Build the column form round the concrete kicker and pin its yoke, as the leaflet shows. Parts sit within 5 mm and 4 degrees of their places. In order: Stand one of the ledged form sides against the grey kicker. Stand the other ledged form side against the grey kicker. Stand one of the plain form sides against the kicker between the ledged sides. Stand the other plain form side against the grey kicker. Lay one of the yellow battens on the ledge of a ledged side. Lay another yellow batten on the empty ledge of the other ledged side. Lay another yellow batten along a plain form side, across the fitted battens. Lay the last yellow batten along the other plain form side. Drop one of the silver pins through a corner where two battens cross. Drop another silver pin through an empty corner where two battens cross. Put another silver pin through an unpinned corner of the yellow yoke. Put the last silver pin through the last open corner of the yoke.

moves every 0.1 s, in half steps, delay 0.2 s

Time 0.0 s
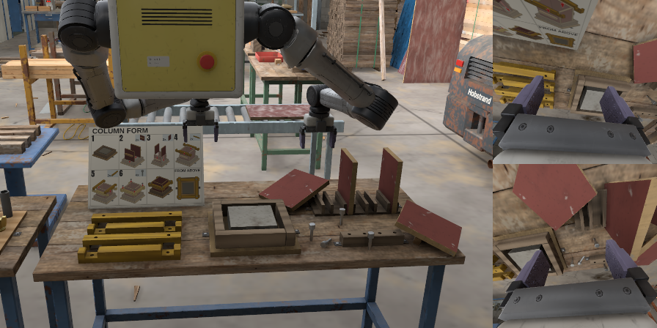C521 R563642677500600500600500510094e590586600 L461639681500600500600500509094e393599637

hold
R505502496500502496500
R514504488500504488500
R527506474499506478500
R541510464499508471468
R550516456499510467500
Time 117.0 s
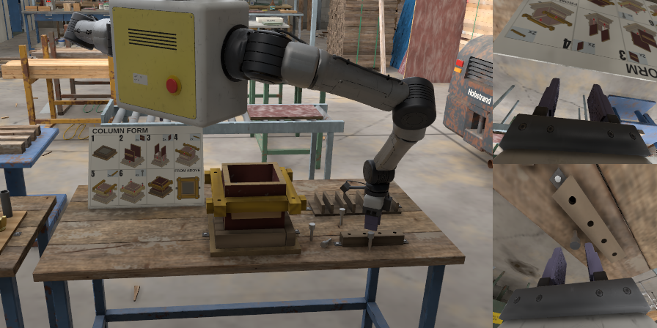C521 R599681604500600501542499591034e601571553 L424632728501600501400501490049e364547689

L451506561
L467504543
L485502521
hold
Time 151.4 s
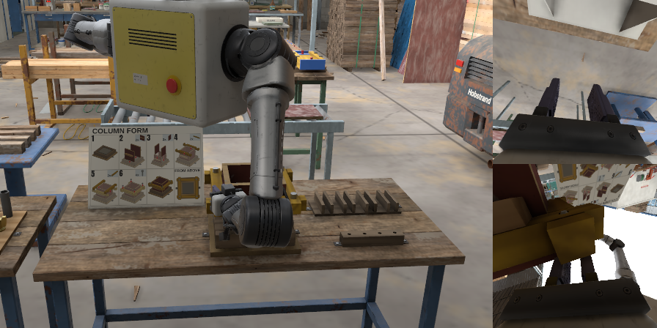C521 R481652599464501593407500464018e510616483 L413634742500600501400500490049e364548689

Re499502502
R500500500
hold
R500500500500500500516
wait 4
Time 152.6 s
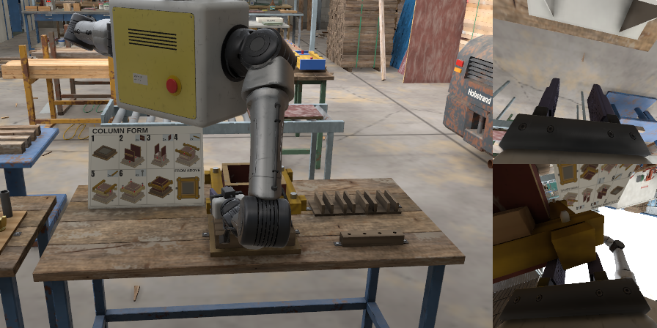C521 R481653599464501593407500464034e509616483 L413633742500600501401501490049e364548689

R514498462
R522484441
R528466431
R529454429
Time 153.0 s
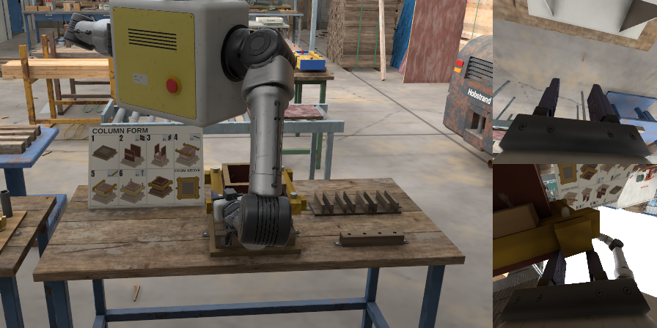C521 R484651592464501593407500464034e510611478 L413633742500600501401501490049e364548689

R526452434e520434444
R519460450e515446460
R513474468e507464474
R504488486e501482487
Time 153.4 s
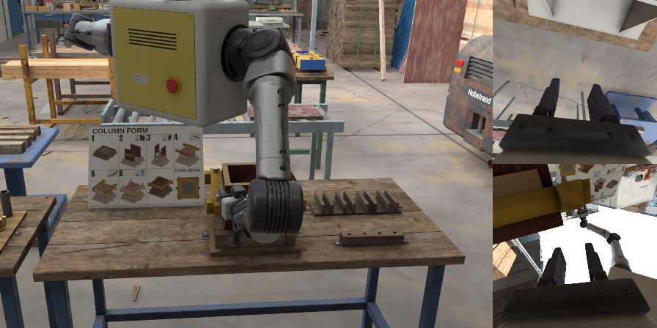C521 R489642578464501593407500464034e514598466 L413634742501600501401501490049e364548689

R500496496e499496497
hold
hold
hold
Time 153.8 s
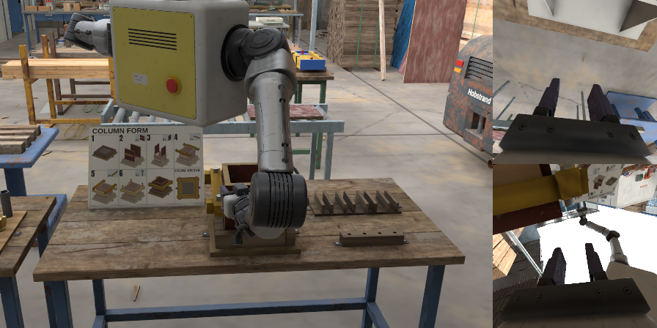C521 R490640576464501593407500464034e514595464 L413633742500600501401501490049e364548689

hold
hold
hold
hold
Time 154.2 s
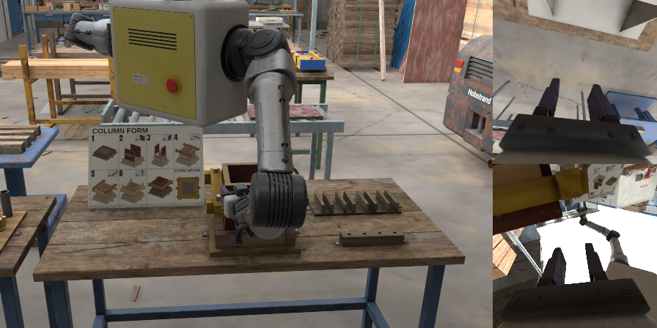C521 R490640576464501593407500464034e514595464 L413633742500600501401501490049e364548689

hold
hold
hold
hold
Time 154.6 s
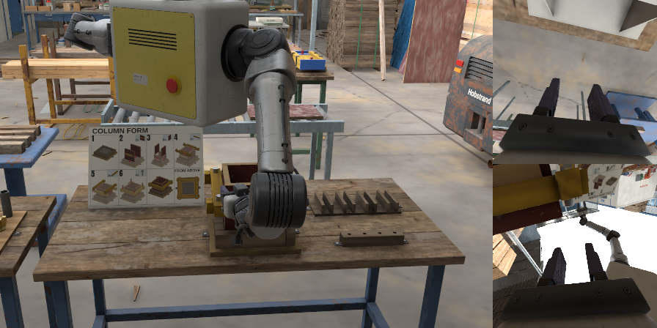C521 R490640576464501593407500464034e514595464 L413633742500600501401501490049e364548689

done
